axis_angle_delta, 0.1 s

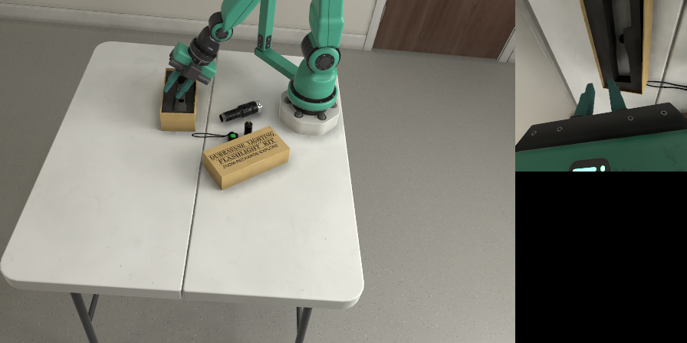R 313 -211 113, 45 -31 -84, -64 54 -55, 25. Camera 860 618 920, -49 -45 -75, -73 68 7

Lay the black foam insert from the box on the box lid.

position: -0.3 -0.4 -2.3; rotation: -0.34 0.63 -0.69 0.4
